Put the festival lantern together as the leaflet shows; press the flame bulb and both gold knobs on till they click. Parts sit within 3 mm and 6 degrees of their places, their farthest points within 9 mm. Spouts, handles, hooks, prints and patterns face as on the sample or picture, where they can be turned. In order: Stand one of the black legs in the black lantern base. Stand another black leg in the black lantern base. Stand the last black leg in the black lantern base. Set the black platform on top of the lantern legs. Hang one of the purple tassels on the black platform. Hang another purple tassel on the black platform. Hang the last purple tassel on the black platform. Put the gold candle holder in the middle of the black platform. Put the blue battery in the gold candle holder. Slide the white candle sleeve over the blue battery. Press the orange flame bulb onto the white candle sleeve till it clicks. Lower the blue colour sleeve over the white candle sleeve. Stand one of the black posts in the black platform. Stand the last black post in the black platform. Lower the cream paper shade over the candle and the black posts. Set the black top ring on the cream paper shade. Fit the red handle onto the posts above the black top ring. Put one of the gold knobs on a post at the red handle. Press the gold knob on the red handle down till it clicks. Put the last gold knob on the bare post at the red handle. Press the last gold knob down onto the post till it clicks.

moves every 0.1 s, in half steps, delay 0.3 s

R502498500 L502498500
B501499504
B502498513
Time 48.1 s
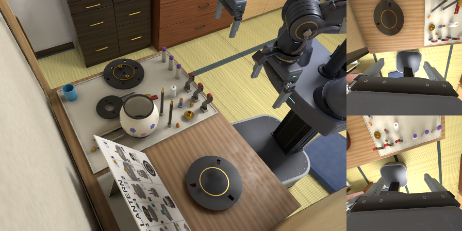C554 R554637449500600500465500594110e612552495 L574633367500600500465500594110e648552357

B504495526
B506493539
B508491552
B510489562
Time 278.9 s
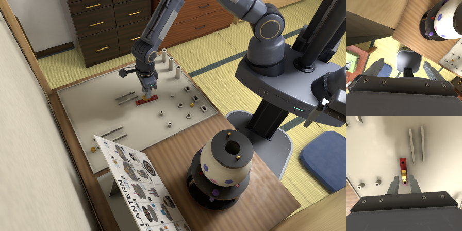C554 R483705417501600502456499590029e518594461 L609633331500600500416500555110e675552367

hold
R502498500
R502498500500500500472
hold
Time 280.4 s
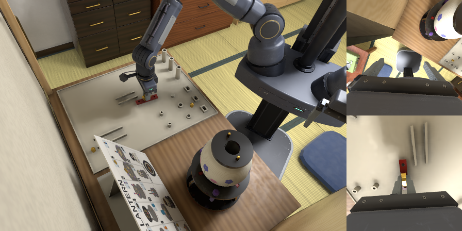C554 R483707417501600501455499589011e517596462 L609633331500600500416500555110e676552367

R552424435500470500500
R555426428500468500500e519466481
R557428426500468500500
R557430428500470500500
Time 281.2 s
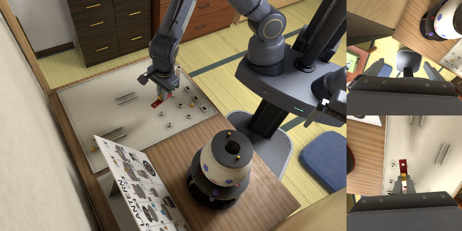C554 R502676391500600501422499563011e527578454 L609633331500600500416500555110e675552367

R558432423500470500500e504498463
R558432423500470500500
R558432423500470500500
R558434421498470500500
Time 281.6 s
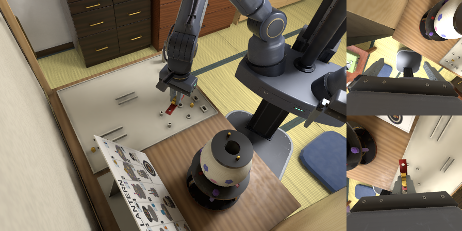C554 R514662376500600501410499544011e529576447 L609633331500600500416500555110e675552367

R556436424498470498500
R556436424500470498500
R558438421500470500500e511514429
R560442419498470500500e516516424
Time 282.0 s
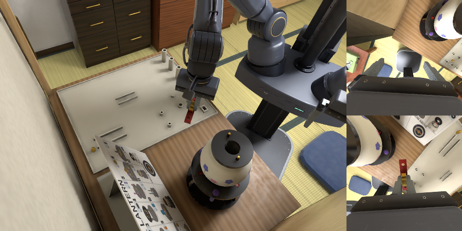C554 R526648359500600501403500523011e531575436 L609633331500600500416500555110e676552367

R561444417498468500500e523516417
R561454417500468500500e532518412
R562468419500470500500e536522413
R550494437498474500500e529524430
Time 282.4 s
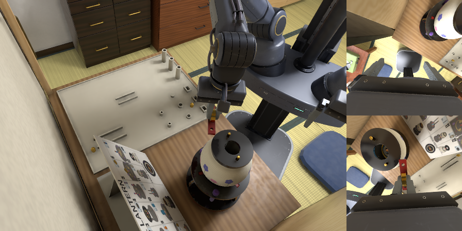C554 R536637344500600500400500504011e533577425 L609633331500600500416500555110e676552367

R535514456498478500500
R515522479498484500500
R505516493
R500508502500498500500
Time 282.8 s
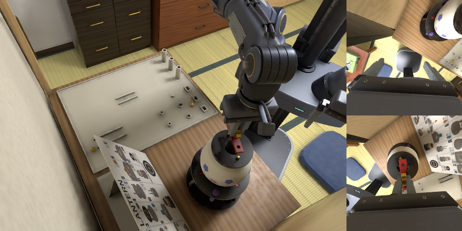C554 R548633328500600500402500482011e541583406 L609633330500600500416500555110e676552367

hold
hold
hold
hold
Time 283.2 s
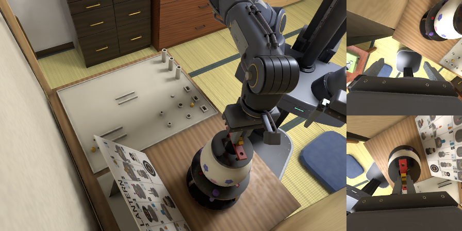C554 R549636327500600500402500478011e541584404 L609633331500600500416500555110e676552367

hold
R501500504
hold
hold
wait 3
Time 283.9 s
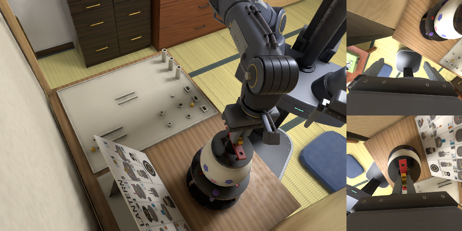C554 R549636327500600500402500478011e541584405 L609633331500600500416500555110e676552367

hold
R501504504498498500500
R501512504
R500514502
R500510500
R500508502
R503508504
R502506502
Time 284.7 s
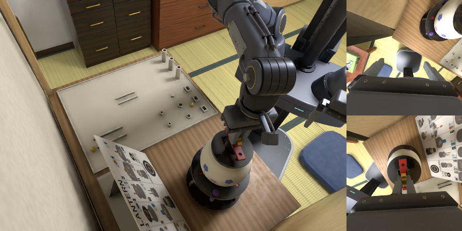C554 R548638327500600499403500477011e540584405 L609633331500600500416500555110e676552367

hold
hold
R500498502
R500500502
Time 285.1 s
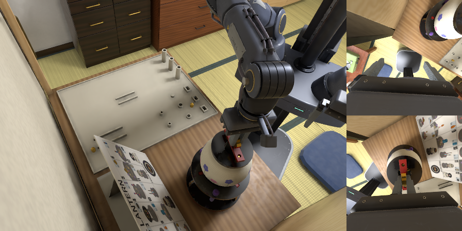C554 R549640327500600500403500477011e540584405 L609633331500600500416500555110e676552367

R500506502
R502514502
R500516502
R500514502
hold
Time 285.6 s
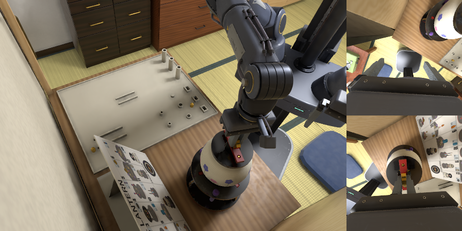C554 R548642327500600500403500477011e539585405 L609633331500600500416500555110e676552367

hold
R500512502
R500516502
hold
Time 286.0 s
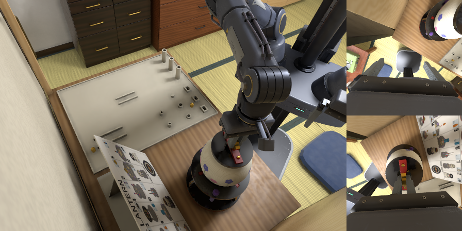C554 R548643327500600500403500477011e539585405 L609633331500600500416500555110e676552367

hold
R500508502
R500504502
R500504502
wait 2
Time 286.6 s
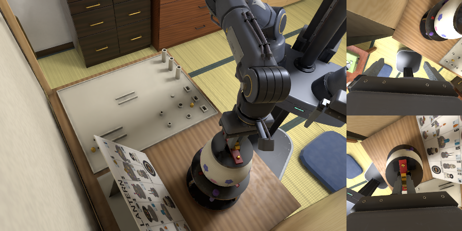C554 R548643327500600500403500477011e539585405 L609633330500600500416500555110e675552367

R500492502
R500482502
R502470502
R503468504
R502476502
R502486502
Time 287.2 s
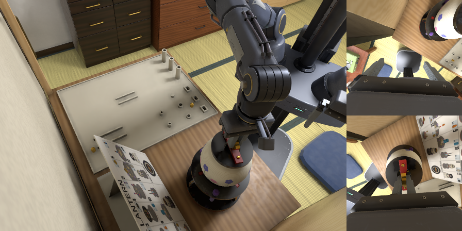C554 R548641327500600500403500477011e540584405 L609633330500600500416500555110e676552367

hold
R500496502
hold
hold
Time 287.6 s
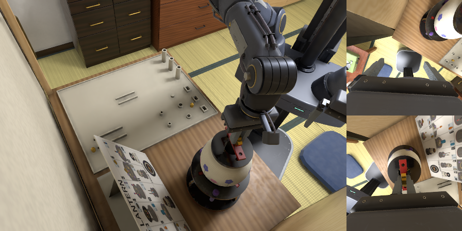C554 R549637327500600500403500477011e541583405 L609633331500600500416500555110e676552367

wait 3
R500506502e494508499
R500512502498502500500e490510502
R500516502
R502514502
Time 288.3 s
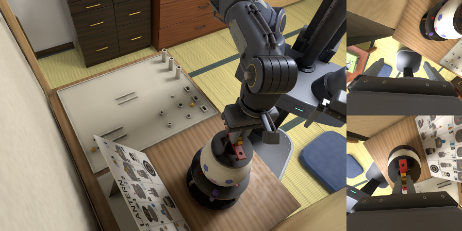C554 R548637327500600499403500477011e540583405 L609633331500600500416500555110e676552367

R502508502
hold
hold
R500498502
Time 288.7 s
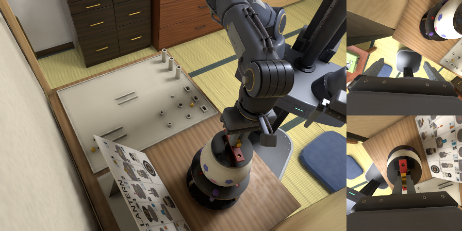C554 R548640327500600499402500478011e539584406 L609633331500600500416500555110e676552367

R500500502
R502506502
R502514502
R502516502
R502514502
hold
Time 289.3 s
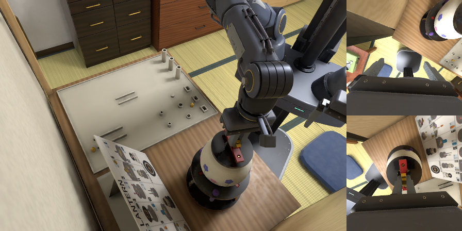C554 R549641327500600499402500478011e539585406 L609633331500600500416500555110e676552367

R500504502
hold
hold
R500510502
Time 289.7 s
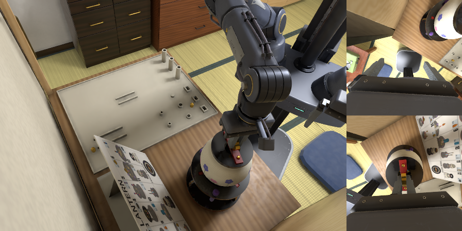C554 R549643327500600499402500478011e539585405 L609633331500600500416500555110e676552367

R500514502
hold
hold
R500508502
R500502500
R500500500
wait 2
R500502502498500500510
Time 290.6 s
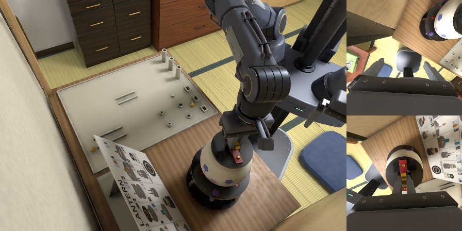C554 R549643327500600499402500478011e539585405 L609633331500600500416500555110e675552367

R500502502498500500508
hold
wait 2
R502496502
hold
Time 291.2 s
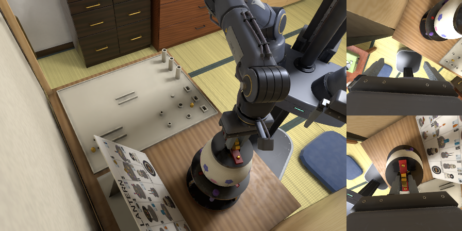C554 R548644327500600499402500478021e538585406 L609633330500600500416500555110e676552367

hold
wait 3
R502484502
R501466504
R497450519500504500500
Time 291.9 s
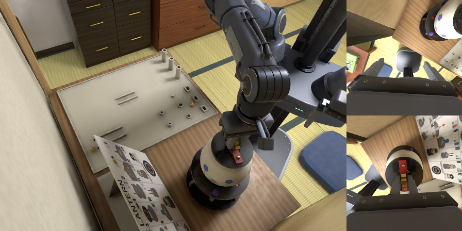C554 R549643327500600498402500478019e538585406 L609633331500600500416500555110e676552367

R494450537500506500500
R490486562500508500500
R483528582500510500516e468482574
R481554592502510500500e465488581
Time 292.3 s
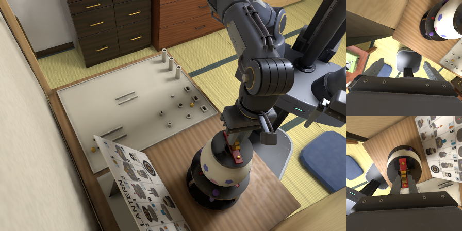C554 R548636329500600498402500480019e539581410 L609633330500600500416500555110e676552367

R483560592502510500500e473488580
R484564590500510500500e480486576
R484562586500510500500e485488569
R484564588502508500500
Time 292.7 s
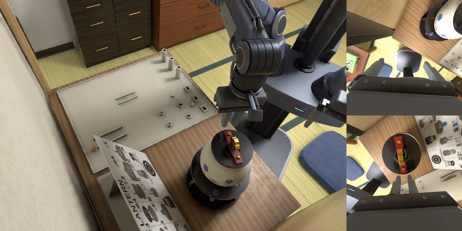C554 R545642346500600499401500486019e533577426 L609633331500600500416500555110e676552367

R484564588502508500500
R484566588500510500500
R483564584500510500500
R484566586502510500500
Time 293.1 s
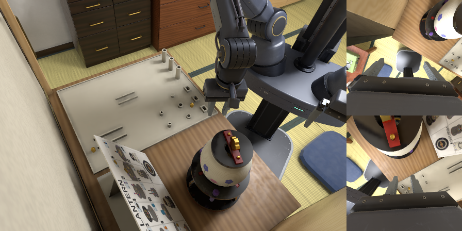C554 R541656364500600499400500493035e531574441 L609633331500600500416500555110e675551367

R486566585502510500500
R485566583500508500500e497504543
R486568585500508500500e495510541
R487566583500510500500
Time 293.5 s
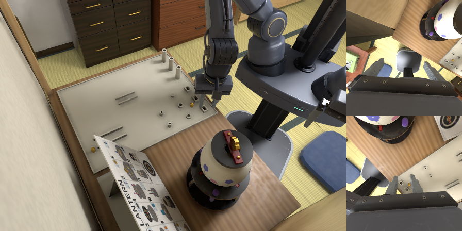C554 R538669380500600499400500499035e532573449 L609633331500600500416500555110e675551367

R487566581500510500500
R489568579502508500500
R492572572502508500500
R496566549500508500500
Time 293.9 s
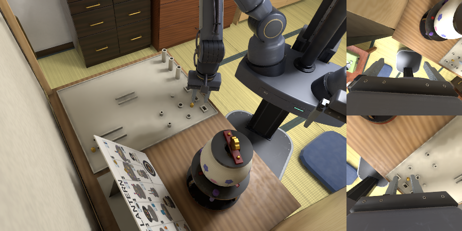C554 R534685400500600499400500507035e531574459 L609633331500600500416500555110e675552367

R498552527500506500500
R500536512e477528494
R501520504500502502500e485520496
hold
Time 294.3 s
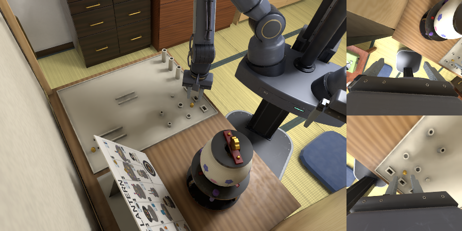C554 R532699412501600500401501513035e526580460 L609632331500600500416500555110e675552367

hold
R502498500
hold
hold
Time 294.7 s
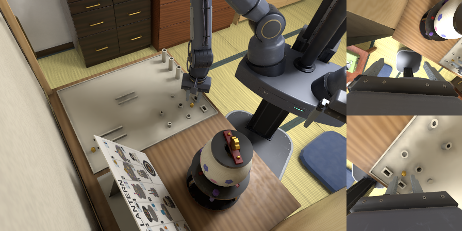C554 R532703413500600500401500514035e525582460 L609633331500600500416500555110e675552367

hold
hold
hold
hold
hold
hold
R502498500
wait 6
R502510500
R502522500
R502534500
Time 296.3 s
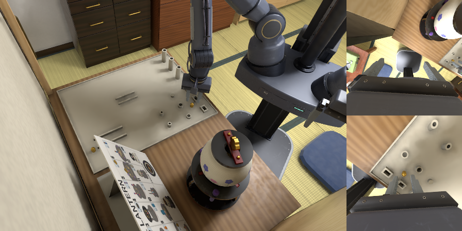C554 R532703413500600500401500514035e524582460 L609633331500600500416500555110e675552367

R502536500
R502530500
R502520502
hold
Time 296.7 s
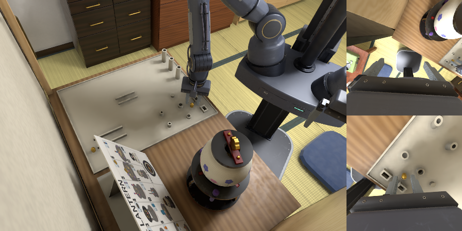C554 R532710412500600500401500514035e521587457 L609633331500600500416500555110e675552367

hold
hold
R502500500500500500465
hold
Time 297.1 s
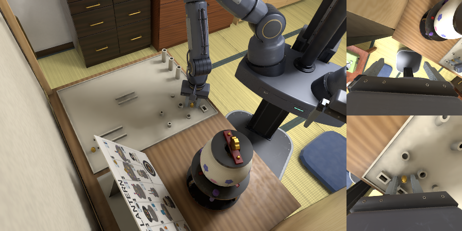C554 R532712413500600500401500514035e520590456 L609633331500600500416500555110e675552367

hold
hold
hold
hold
hold
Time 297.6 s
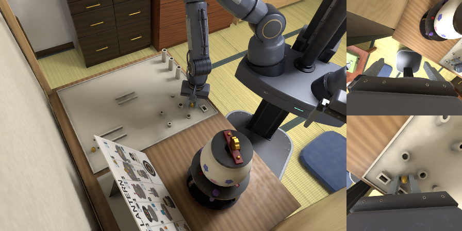C554 R532713412500600500401500514016e519590456 L609633331500600500416500555110e675552367

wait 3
R502484502
R502466498500498500500
R503446483500496500500
R509430466500494500500
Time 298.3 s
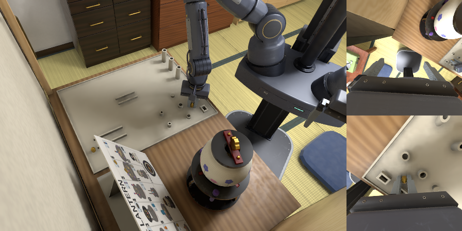C554 R532712412500600500401500514015e519590456 L609633331500600500416500555110e675552367

R513422445500492500500e523464494
R515420429500490500500e518474485
R515424420500492500500e514482475
R517424418500492500500e513484469
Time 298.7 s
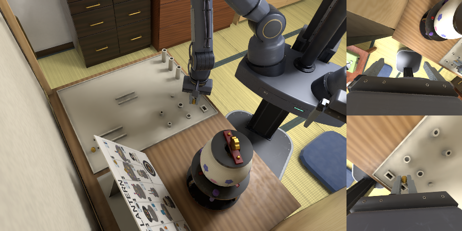C554 R533698406500600500400500510015e526580456 L609632331500600500416500555110e675552367

R517424420500492500500e509488468
R517424420500490500500e507492466
R517426420500490500500e506496463
R517424420500490500500e505498459
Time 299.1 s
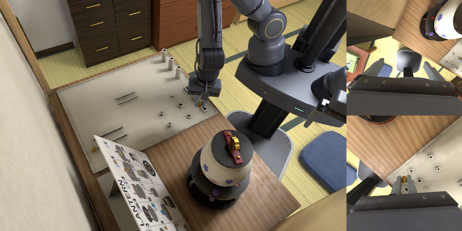C554 R536684391500600500400500504015e528577452 L609633331500600500416500555110e675552367

R517424420500492500500e505500455
R517424418498492500500e504504451
R517424420498492500500
R517424420500490500500
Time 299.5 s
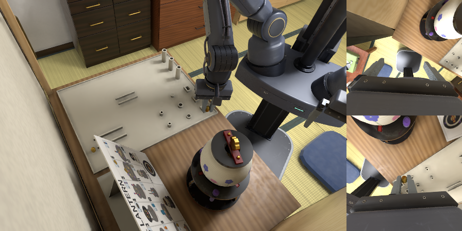C554 R539668374500600500400500497015e529576445 L609633331500600500416500555110e675552367

R517424420500490500500
R517424420500492500500
R517424420498492500500
R516432424498492500500
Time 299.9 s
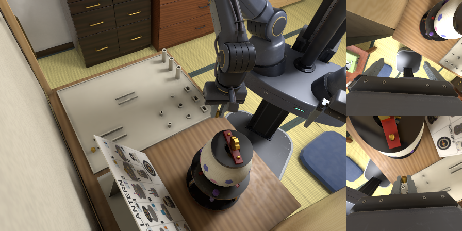C554 R543651355500600500401500490015e532577431 L609633331500600500416500555110e676552367

R512458437500492502500
R510486452500492502500
R506506475e499520472
R501512494498498500500e492514491
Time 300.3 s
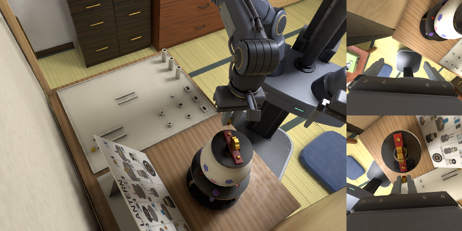C554 R546638340501600500401501485015e535578420 L609633331500600500416500555110e676552367

R500508502
hold
hold
hold
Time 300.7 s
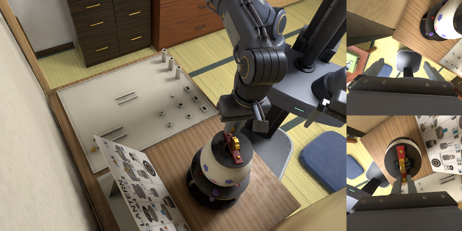C554 R547639335500600500402500482015e536581413 L609633331500600500416500555110e676552367

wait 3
R500506502
R500512502
R500514502
R500510502
R500508502
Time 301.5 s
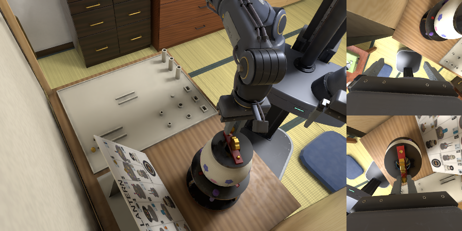C554 R547640335500600500402500482015e536581413 L609633331500600500416500555110e676552367

R500508502
hold
R502502502
hold
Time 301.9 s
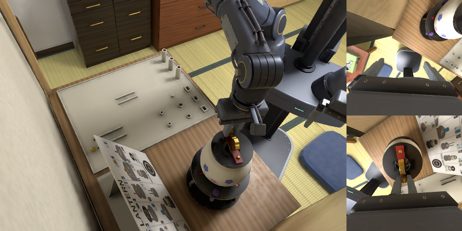C554 R546642335500600500402500482015e536582413 L609633331500600500416500555110e676552367

hold
R500504502
R500510502500498500510
R500510502500498500509
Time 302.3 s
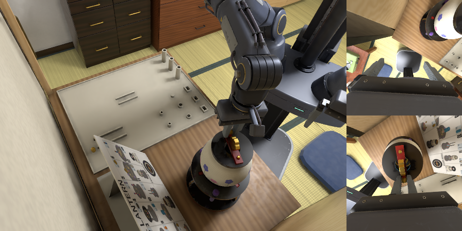C554 R547643335500600500402500482015e536582413 L609633331500600500416500555110e676552367

hold
hold
R502496502
R503476504
